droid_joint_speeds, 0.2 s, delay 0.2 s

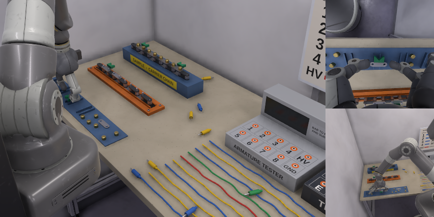R joints -36 39 11 106 -19 38 -31, 447 390 836, 2 6 -100, 29 96 6, 48, tips 0 -37 158, 30 125 157, 0 35 160, -30 124 157. Torso joints 748. Camera -289 -621 1557, 65 52 -55, 61 -79 -3

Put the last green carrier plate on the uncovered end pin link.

[-0.01, 0.04, -0.01, -0.01, 0.00, -0.04, 0.02, 0.76, 0.000, 0.040, 0.000, 0.000, 0.000, 0.000, 0.000, -0.041, 0.001, 0.000, 0.000, 0.000, 0.000]
